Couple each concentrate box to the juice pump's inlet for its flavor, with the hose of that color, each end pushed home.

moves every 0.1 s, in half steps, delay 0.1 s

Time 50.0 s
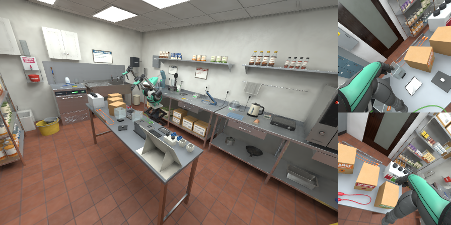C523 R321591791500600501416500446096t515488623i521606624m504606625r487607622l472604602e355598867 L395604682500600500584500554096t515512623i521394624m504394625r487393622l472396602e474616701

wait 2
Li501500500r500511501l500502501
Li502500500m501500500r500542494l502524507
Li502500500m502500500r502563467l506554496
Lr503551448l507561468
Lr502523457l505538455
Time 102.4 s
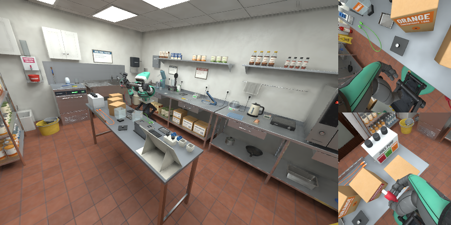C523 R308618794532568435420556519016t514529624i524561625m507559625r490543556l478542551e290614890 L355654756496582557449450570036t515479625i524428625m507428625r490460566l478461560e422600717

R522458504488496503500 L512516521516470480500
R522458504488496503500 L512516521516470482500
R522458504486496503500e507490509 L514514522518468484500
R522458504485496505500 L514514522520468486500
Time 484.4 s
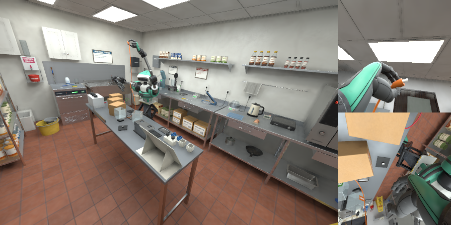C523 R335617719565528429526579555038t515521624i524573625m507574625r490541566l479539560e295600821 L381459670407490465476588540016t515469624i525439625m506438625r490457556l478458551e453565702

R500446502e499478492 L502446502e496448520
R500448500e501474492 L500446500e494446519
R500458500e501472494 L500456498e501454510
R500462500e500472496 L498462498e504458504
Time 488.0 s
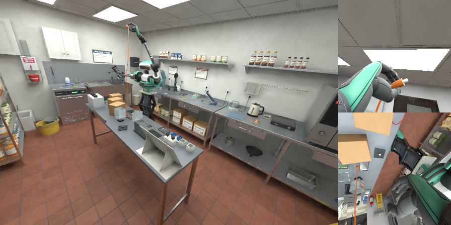C523 R335577719565528430526579556038t515521624i524573625m507574625r490541566l479539560e296575816 L380419670407490465476588540016t515470624i524439625m506438625r490457556l478458551e455522706

hold
hold
hold
hold
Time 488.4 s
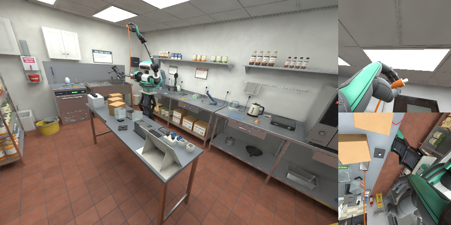C523 R335577719565528430526579556038t515521624i524573625m507574625r490541566l479539560e296575816 L380419670407490465476588540016t515470624i524439625m506438625r490457556l478458551e455522706

hold
hold
hold
hold
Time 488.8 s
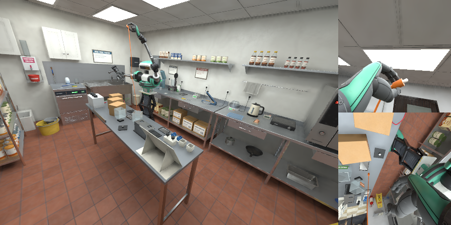C523 R335577719565528430526579556038t515521624i524573625m507574625r490541566l479539560e296575816 L380419670407490465476588540016t515470624i524439625m506438625r490457556l478458551e455522706

hold
hold
hold
hold
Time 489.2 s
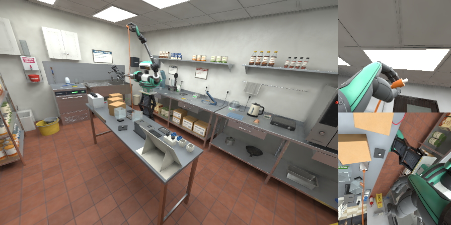C523 R335577719565528430526579556038t515521624i524573625m507574625r490541566l479539560e296575816 L380419670407490465476588540016t515470624i524439625m506438625r490457556l478458551e455522707

hold
hold
hold
hold
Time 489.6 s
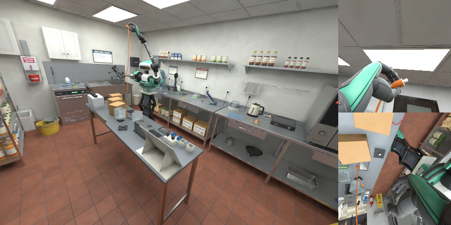C523 R335577719565528430526579556038t515521624i524573625m507574625r490541566l479539560e296575816 L380419670407490465476588540016t515470624i524439625m506438625r490457556l478458551e455522707

hold
hold
hold
hold
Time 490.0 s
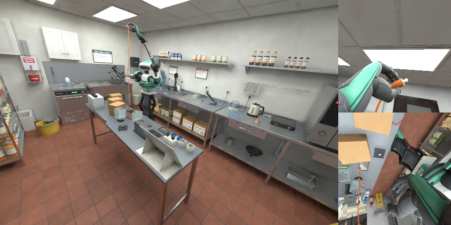C523 R335577719565528430526579556038t515521624i524573625m507574625r490541566l479539560e296575816 L380419670407490465476588540016t515470624i524439625m506438625r490457556l478458551e455522707

hold
hold
hold
hold
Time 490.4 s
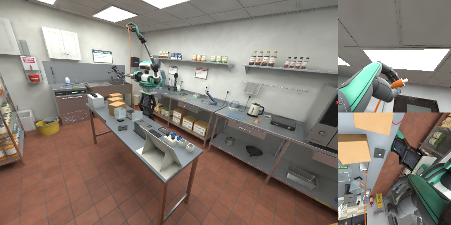C523 R335577719565528430526579556038t515521624i524573625m507574625r490541566l479539560e296575816 L380419670407490465476588540016t515470624i524439625m506438625r490457556l478458551e455522707

hold
hold
hold
hold
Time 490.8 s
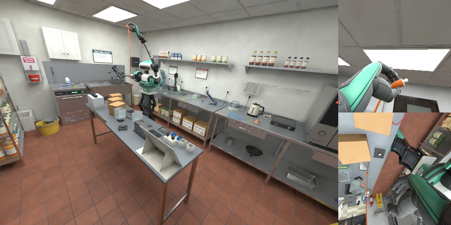C523 R335577719565528430526579556038t515521624i524573625m507574625r490541566l479539560e296575816 L380419670407490465476588540016t515470624i524439625m506438625r490457556l478458551e455522707

hold
hold
Lt503472489m500512495
hold
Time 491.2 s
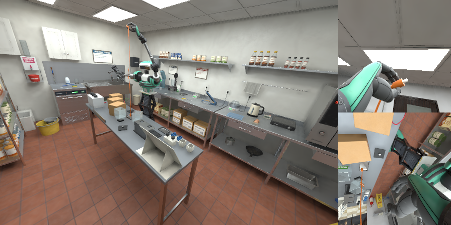C523 R335577719565528430526579556038t515521624i524573625m507574625r490541566l479539560e296575816 L380419670407490465476588540016t515470624i524439625m506438625r490457556l478458551e455522707

hold
hold
hold
hold
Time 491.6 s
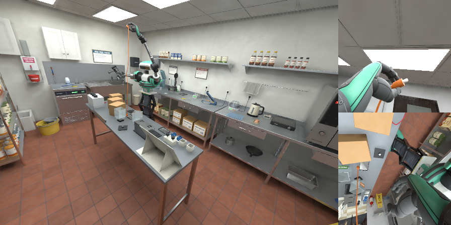C523 R335577719565528430526579556038t515521624i524573625m507574625r490541566l479539560e296575816 L380419670407490465476588540016t515470624i524439625m507438625r490457556l478458551e455522707

hold
hold
hold
hold
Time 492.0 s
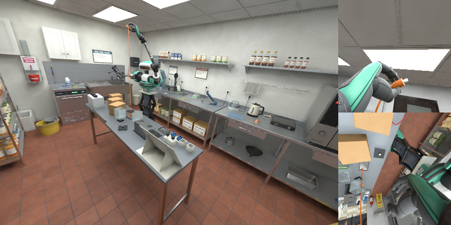C523 R335577719565528430526579556038t515521624i524573625m507574625r490541566l479539560e296575816 L380419670407490465476588540016t515470624i524439625m507438625r490457556l478458551e455522707

hold
hold
hold
hold
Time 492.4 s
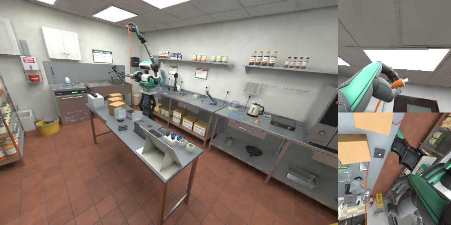C523 R335577719565528430526579556038t515521624i524573625m507574625r490541566l479539560e296575816 L380419670407490465476588540016t515470624i524439625m507438625r490457556l478458551e455522707

hold
hold
hold
hold
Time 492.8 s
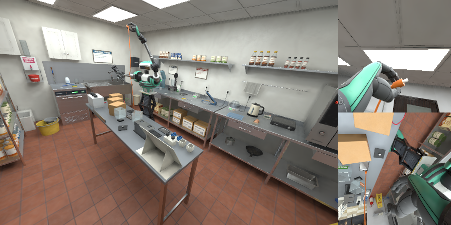C523 R335577719565528430526579556038t515521624i524573625m507574625r490541566l479539560e296575816 L380419670407490465476588540016t515470624i524439625m507438625r490457556l478458551e455522707

hold
hold
hold
hold
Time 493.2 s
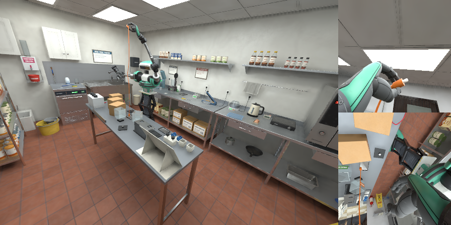C523 R335577719565528430526579556038t515521624i524573625m507574625r490541566l479539560e296575816 L380419670407490465476588540016t515470624i524439625m507438625r490457556l478458551e455522707

hold
hold
hold
hold
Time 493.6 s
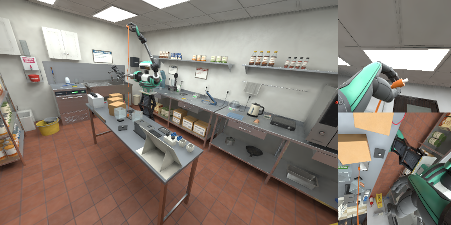C523 R335577719565528430526579556038t515521624i524573625m507574625r490541566l479539560e296575816 L380419670407490465476588540016t515470624i524439625m507438625r490457556l478458551e455522707

hold
hold
hold
hold
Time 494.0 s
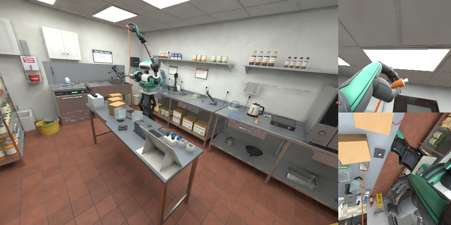C523 R335577719565528430526579556038t515521624i524573625m507574625r490541566l479539560e296575816 L380419670407490465476588540016t515470624i524439625m507438625r490457556l478458551e455522707

hold
hold
hold
hold
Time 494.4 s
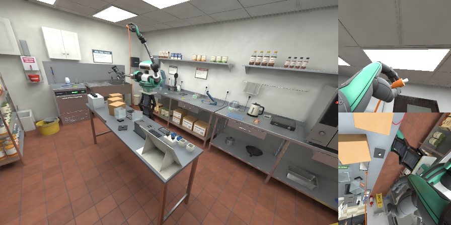C523 R335577719565528430526579556038t515521624i524573625m507574625r490541566l479539560e296575816 L380419670407490465476588540016t515470624i524439625m507438625r490457556l478458551e455522707

hold
hold
hold
hold
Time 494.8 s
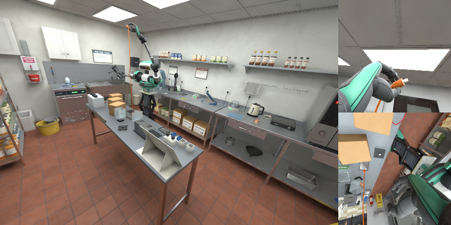C523 R335577719565528430526579556038t515521624i524573625m507574625r490541566l479539560e296575816 L380419670407490465476588540016t515470624i524439625m507438625r490457556l478458551e455522707

hold
hold
hold
hold
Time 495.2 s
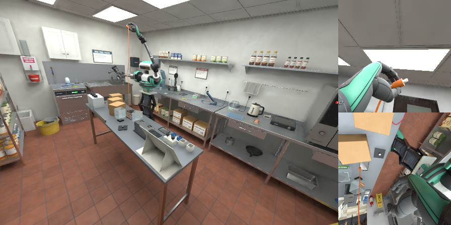C523 R335577719565528430526579556038t515521624i524573625m507574625r490541566l479539560e296575816 L380419670407490465476588540016t515470624i524439625m507438625r490457556l478458551e455522707

Lt504472489i497514495
hold
hold
hold
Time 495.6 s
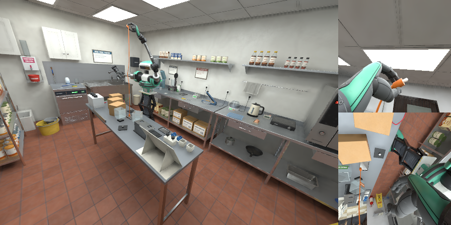C523 R335577719565528430526579556038t515521624i524573625m507574625r490541566l479539560e296575816 L380419670407490465476588540016t517470624i523439625m507439625r490457556l478458551e455522707

Lm498510496
hold
hold
hold
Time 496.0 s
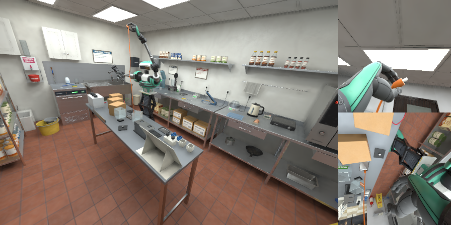C523 R335577719565528430526579556038t515521624i524573625m507574625r490541566l479539560e296575816 L380419670407490465476588540016t517470624i523439625m506439625r490457556l478458551e455522707

Lt501472489
hold
hold
hold
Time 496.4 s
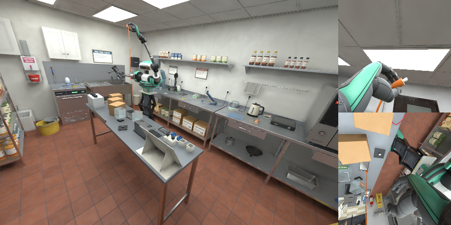C523 R335577719565528430526579556038t515521624i524573625m507574625r490541566l479539560e296575816 L380419670407490465476588540016t517470624i523439625m506439625r490457556l478458551e455522707

hold
Lt500472489m500510496
hold
hold
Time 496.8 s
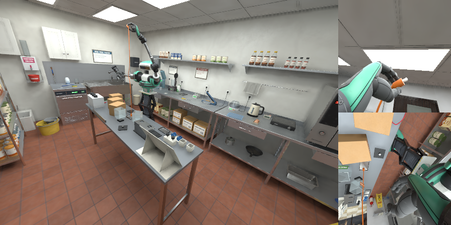C523 R335577719565528430526579556038t515521624i524573625m507574625r490541566l479539560e296575816 L380419670407490465476588540016t516470624i523439625m506439625r490457556l478458551e455522707

hold
hold
hold
hold
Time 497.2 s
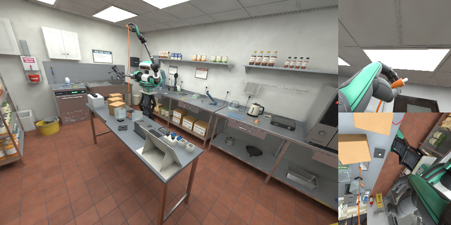C523 R335577719565528430526579556038t515521624i524573625m507574625r490541566l479539560e296575816 L380419670407490465476588540016t516470624i523439625m506439625r490457556l478458551e455522707

hold
hold
hold
Lt500472489
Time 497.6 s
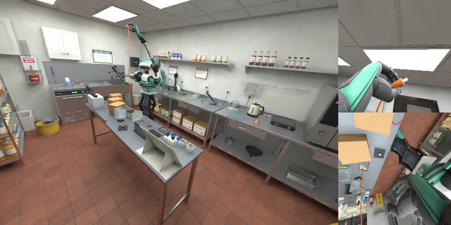C523 R335577719565528430526579556038t515521624i524573625m507574625r490541566l479539560e296575816 L380419670407490465476588540016t516470624i523439625m506439625r490457556l478458551e455522707

hold
hold
hold
hold
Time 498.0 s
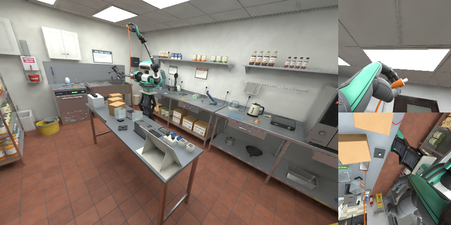C523 R335577719565528430526579556038t515521624i524573625m507574625r490541566l479539560e296575816 L380419670407490465476588540016t515470624i523439625m506439625r490457556l478458551e455522707

hold
hold
hold
hold
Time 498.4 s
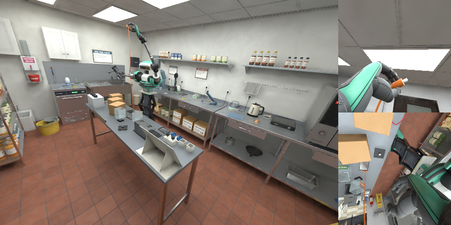C523 R335577719565528430526579556038t515521624i524573625m507574625r490541566l479539560e296575816 L380419670407490465476588540016t515470624i523439625m506439625r490457556l478458551e455522707

hold
hold
hold
hold
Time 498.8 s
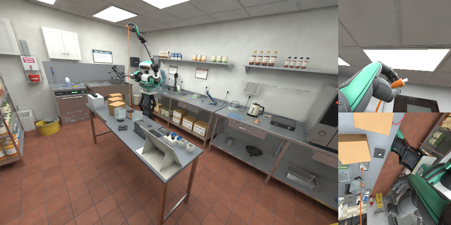C523 R335577719565528430526579556038t515521624i524573625m507574625r490541566l479539560e296575816 L380419670407490465476588540016t515470624i523439625m506439625r490457556l478458551e455522707

hold
hold
hold
hold
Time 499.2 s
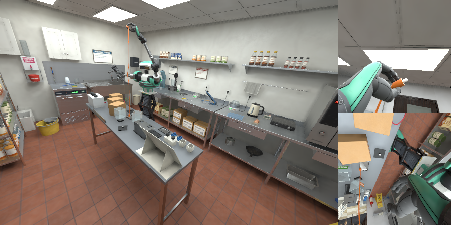C523 R335577719565528430526579556038t515521624i524573625m507574625r490541566l479539560e296575816 L380419670407490465476588540016t515470624i523439625m506439625r490457556l478458551e455522707

hold
Lt500472489i498513495m500511495
hold
hold
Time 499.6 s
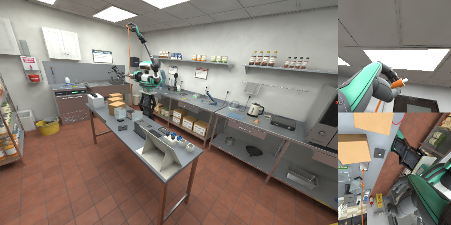C523 R335577719565528430526579556038t515521624i524573625m507574625r490541566l479539560e296575816 L380419670407490465476588540016t515470624i523439625m506438625r490457556l478458551e455522707

hold
hold
hold
hold
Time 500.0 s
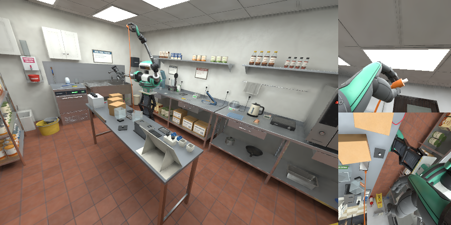C523 R335577719565528430526579556038t515521624i524573625m507574625r490541566l479539560e296575816 L380419670407490465476588540016t514470624i522439625m506438625r490457556l478458551e455522707

hold
hold
hold
hold
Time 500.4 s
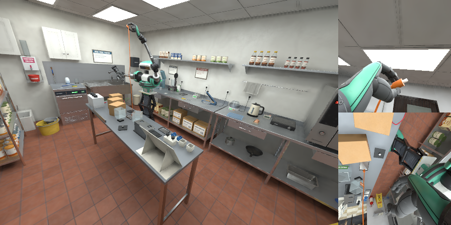C523 R335577719565528430526579556038t515521624i524573625m507574625r490541566l479539560e296575816 L380419670407490465476588540016t514470624i522439625m506438625r490457556l478458551e455522707

hold
hold
hold
hold
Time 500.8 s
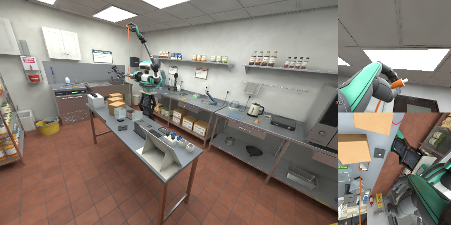C523 R335577719565528430526579556038t515521624i524573625m507574625r490541566l479539560e296575816 L380419670407490465476588540016t514470624i522439625m506438625r490457556l478458551e455522707

hold
hold
hold
hold
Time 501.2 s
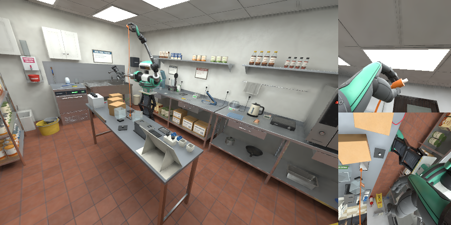C523 R335577719565528430526579556038t515521624i524573625m507574625r490541566l479539560e296575816 L380419670407490465476588540016t514470624i522439625m506438625r490457556l478458551e455522707

hold
hold
hold
hold
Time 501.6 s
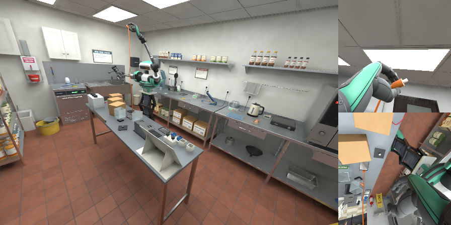C523 R335577719565528430526579556038t515521624i524573625m507574625r490541566l479539560e296575816 L380419670407490465476588540016t514470624i522439625m506438625r490457556l478458551e455522707

hold
hold
hold
hold
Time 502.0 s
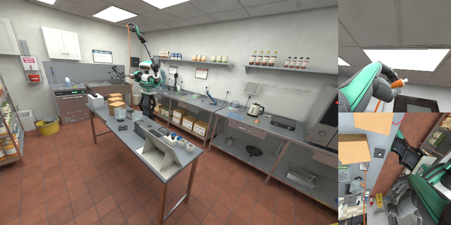C523 R335577719565528430526579556038t515521624i524573625m507574625r490541566l479539560e296575816 L380419670407490465476588540016t514470624i522439625m506438625r490457556l478458551e455522707

hold
hold
hold
hold
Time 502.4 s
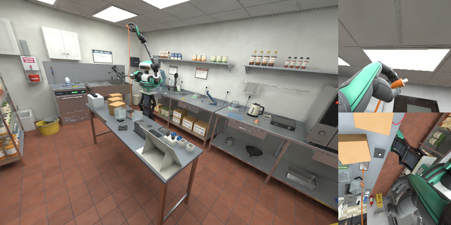C523 R335577719565528430526579556038t515521624i524573625m507574625r490541566l479539560e296575816 L380419670407490465476588540016t514470624i522439625m506438625r490457556l478458551e455522707

hold
hold
hold
hold
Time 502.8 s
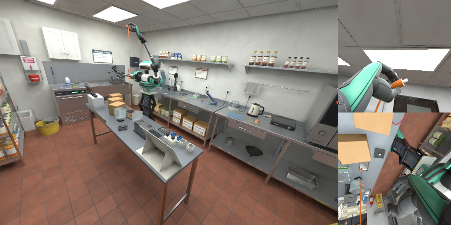C523 R335577719565528430526579556038t515521624i524573625m507574625r490541566l479539560e296575816 L380419670407490465476588540016t514470624i522439625m506438625r490457556l478458551e455522707

hold
hold
hold
hold
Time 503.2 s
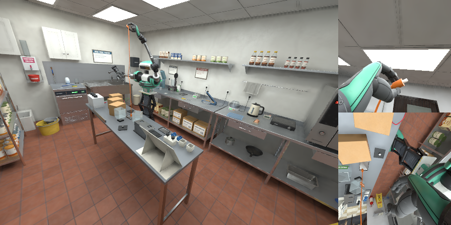C523 R335577719565528430526579556038t515521624i524573625m507574625r490541566l479539560e296575816 L380419670407490465476588540016t514470624i522439625m506438625r490457556l478458551e455522707

hold
Lt502473489i499512495m499512494
hold
Rt500499500i500501500
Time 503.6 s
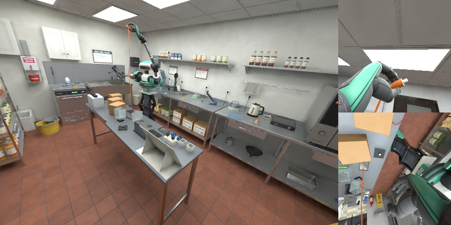C523 R335577719565528430526579556038t515521624i524573625m507574625r490541566l479539560e296575816 L380419670407490465476588540016t514470624i523439625m506438625r490457556l478458551e455522707

R504502500t500494500i500506500m500506500 L500496502
R508508501500502498500t500488500i500512500m500511500 L500492502
R514514499503504494500t500485500i500514500m500514500 L502488504
R522520500503506490500i500510500 L501486506
